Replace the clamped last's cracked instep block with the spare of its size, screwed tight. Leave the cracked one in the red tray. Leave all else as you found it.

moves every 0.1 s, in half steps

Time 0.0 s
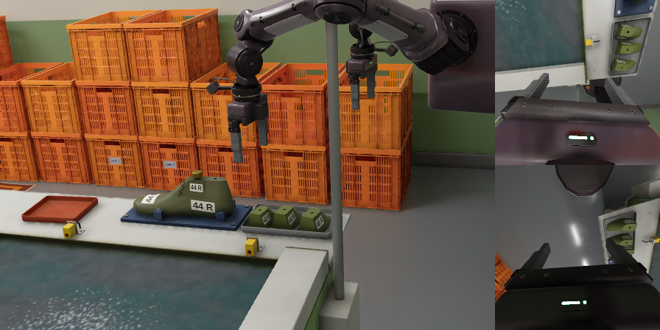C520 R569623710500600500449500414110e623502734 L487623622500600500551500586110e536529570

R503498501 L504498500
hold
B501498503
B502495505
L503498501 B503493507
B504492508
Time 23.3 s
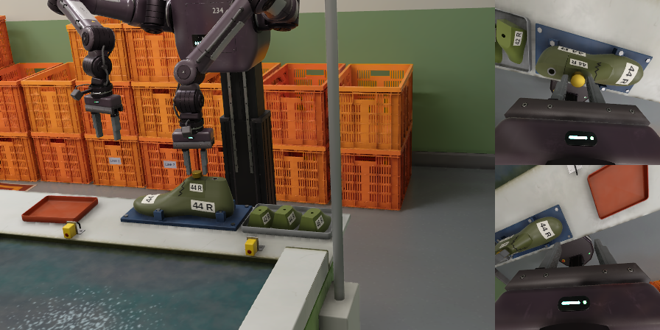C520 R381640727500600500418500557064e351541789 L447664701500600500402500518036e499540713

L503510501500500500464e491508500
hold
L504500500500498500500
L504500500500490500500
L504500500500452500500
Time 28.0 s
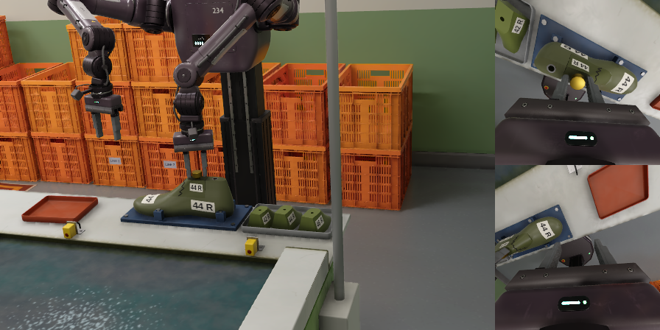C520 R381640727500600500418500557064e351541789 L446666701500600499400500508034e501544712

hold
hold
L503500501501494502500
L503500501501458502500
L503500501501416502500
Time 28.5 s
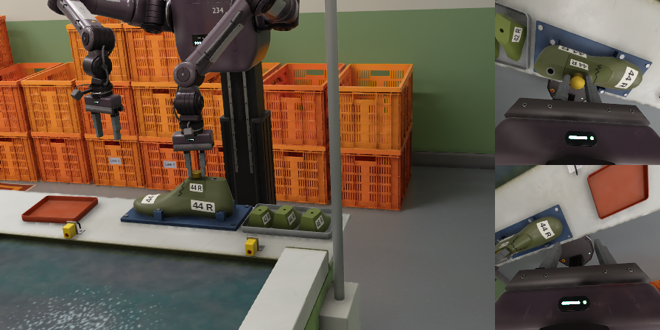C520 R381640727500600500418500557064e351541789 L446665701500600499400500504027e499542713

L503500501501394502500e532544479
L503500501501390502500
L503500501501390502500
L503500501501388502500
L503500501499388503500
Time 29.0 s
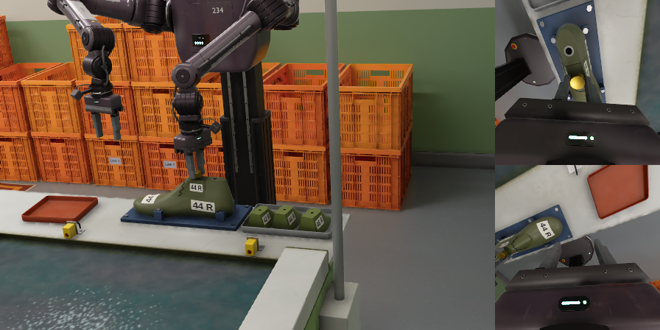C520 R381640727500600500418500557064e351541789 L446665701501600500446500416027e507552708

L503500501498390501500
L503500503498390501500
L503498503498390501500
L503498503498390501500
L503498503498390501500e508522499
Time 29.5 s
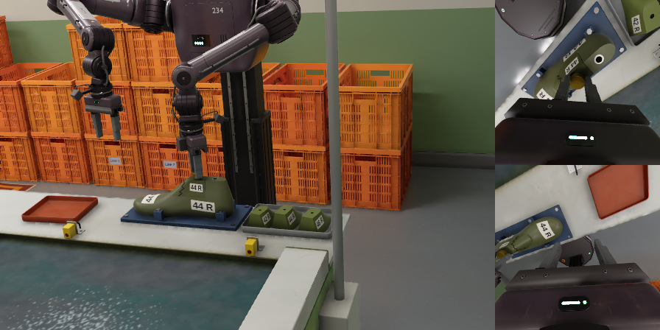C520 R381640727500600500418500557064e351541789 L446665701501600501547500412027e512562707

L503498503498390501500
L503498503498390501500
L503498503499388498500
L503498503499390498500e503526501
L503498503499390498500
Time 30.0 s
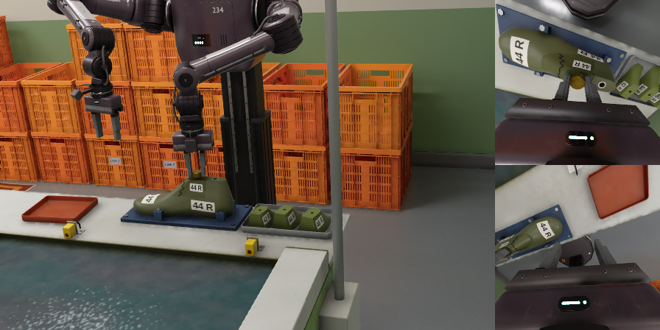C520 R381640727500600500418500557064e351541789 L446665701500600501600500499027e515569707

L503498503499390498500e501516502
L502498504499390498500e489496500
L502498504500390500500e491496500
L502498504502390499500e494504501
L502498504502388499500e494504501
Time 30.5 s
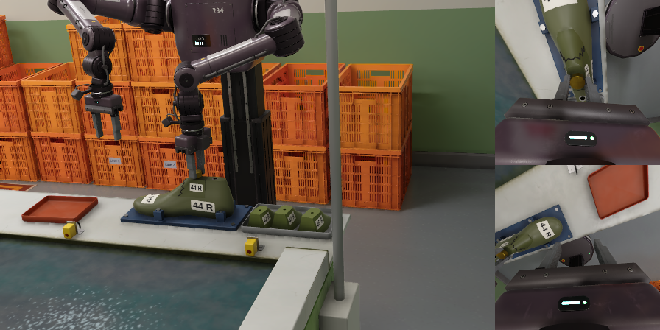C520 R381640727500600500418500557064e351541789 L446665701499600500550500587027e516570707

L502498504502388499500e494500501
L501498502502390499500e494500501
L501498502502390499500e494500501
L501498502502390499500e494502501
L501498502502390499500
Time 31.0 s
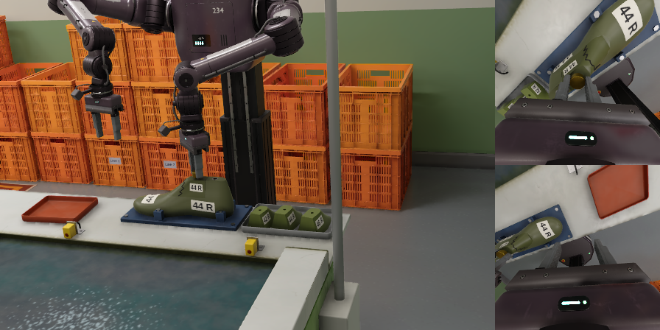C520 R381640727500600500418500557064e351541789 L446665701500600499448500586027e515570707

L503498501501388502500e501524502
L503498501501388502500
L503498501501392502510
L503498501501428502508
L503498501501472502500
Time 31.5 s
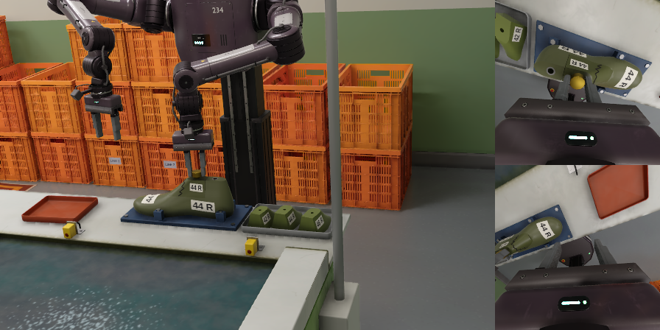C520 R381640727500600500418500557064e351541789 L446665701500600499400500508030e517576707

hold
hold
hold
hold
hold
hold
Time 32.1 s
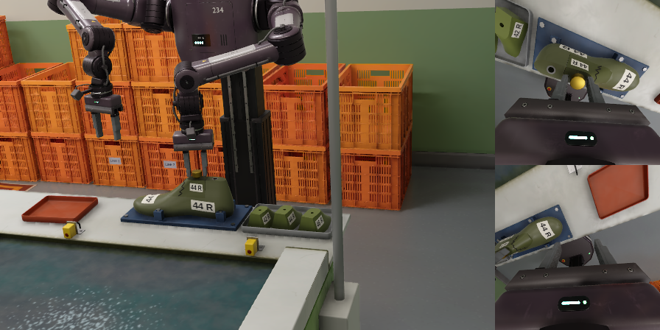C520 R381640727500600500418500557064e351541789 L446665701500600500400500506035e517577707

L501500502500548500500e490484498
L501500502500594500500e485460496
L501498502500608500500
L503496501500610500500e488466499
L503498503500612500500
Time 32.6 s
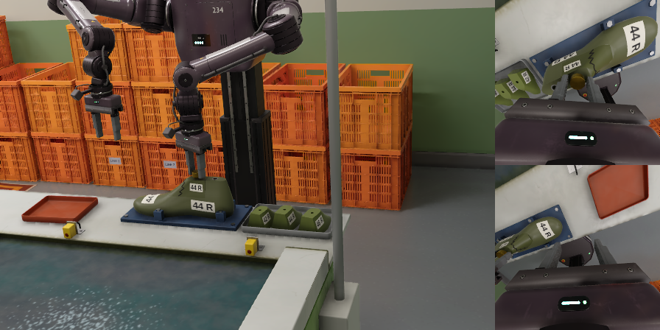C520 R381640727500600500418500557064e351541789 L446665701500600500441500581035e515569707

L503498501498612501500
L503500503500610500500e487474499
L503498501500610500500
L501498502500612500500
L501498502500612500500
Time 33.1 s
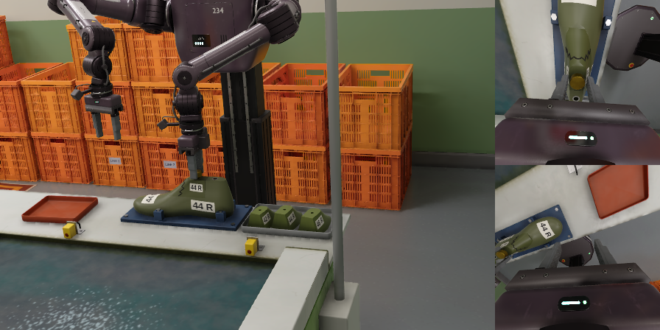C520 R381640727500600500418500557064e351541789 L446665701500600500543500590035e512561707

L503498503500610500500
L503498501500610500500
L503500501500610500500
L503498501501610502500e479468507
L503498501501610502500
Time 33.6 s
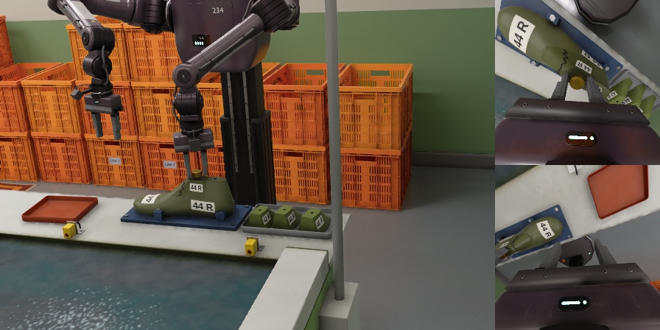C520 R381640727500600500418500557064e351541789 L446665701500600501600500506035e508554708

L501498502500610500500e483486506
L503498503500610500500e490500502
L503498501500612500500e502502499
L503500501499612503500e502504499
L503500503500610500500e494504501
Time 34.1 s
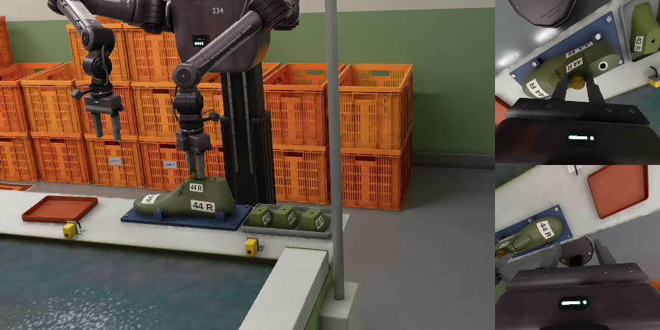C520 R381640727500600500418500557064e351541789 L446665701500600500553500415035e507551709

L503498501500610500500e494502501
L501498502500612500500e494502501
L503500501500610500500e498498501
L503498501500610500500e502502499
L503498501500612500500e504504498
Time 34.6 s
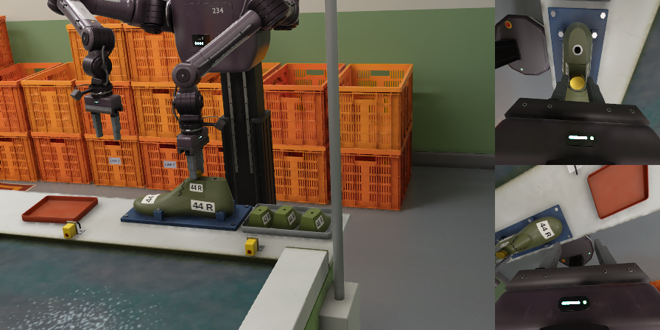C520 R381640727500600500418500557064e351541789 L446665701500600499452500413035e506551709

L503500503500612500500e494502501
L503500503500610500500
L501498502501610502500
L501498502500612500500
L501498502500604500464e458458523
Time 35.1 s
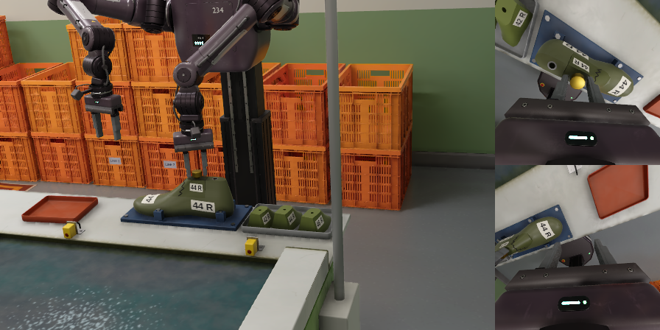C520 R381640727500600500418500557064e351541789 L446665701500600500400500500035e503546711

L503498501500562500500
Le484488509
hold
L504498500500490500500
L503498501500450500500
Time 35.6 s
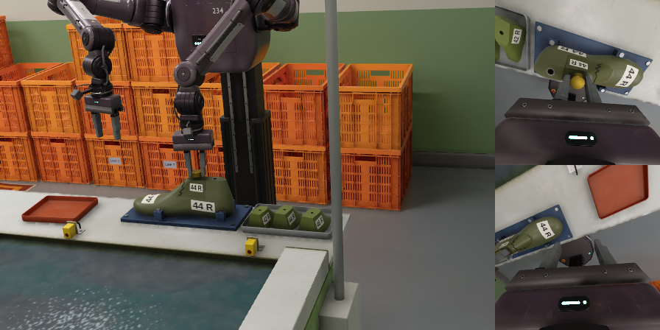C520 R381640727500600500418500557064e351541789 L446665701500600500400500509028e499541713

L503498501500410500500
L503498501500392500500e531552477
L503498501500390500500
L503498501500390500500
L503498501500390500500
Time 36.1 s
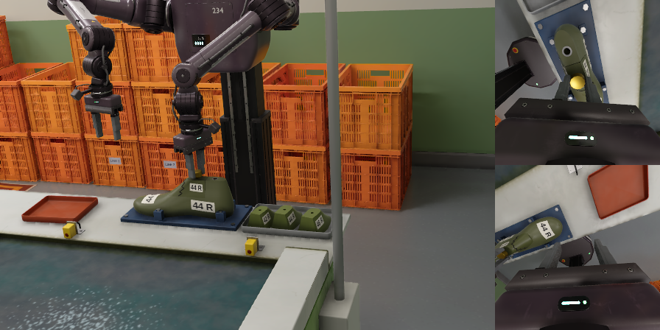C520 R381640727500600500418500557064e351541789 L446665701501600500441500419027e506551709

L503498501500388500500
L504498500500388500500
L505498502500390500500
L503498503500390500500
L503498503500390500500e505518498
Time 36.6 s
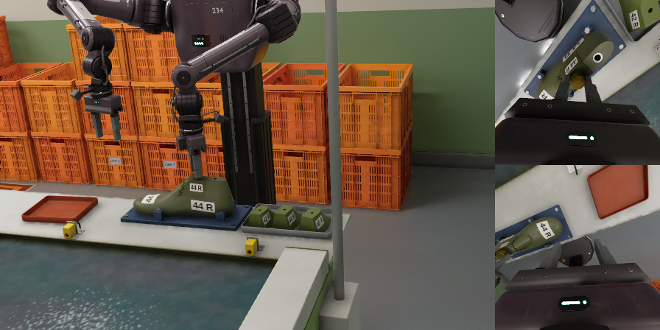C520 R381640727500600500418500557064e351541789 L446665701500600500542500409027e512561707

L503498503500390500500
L503498503500390500500
L503498503500390500500
L503498503500390500500
L503498503500390500500e500522500
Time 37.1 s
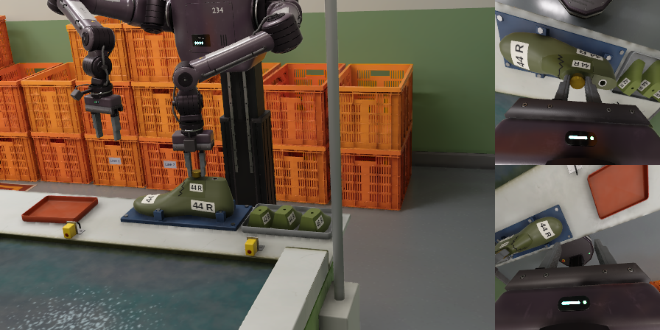C520 R381640727500600500418500557064e351541789 L446665701500600500600500493027e515568707

L503498503500390500500
L502498504500390500500e498516501
L502498504500390500500e491498500
L502498504500388500500
L502498504500388500500e491498500
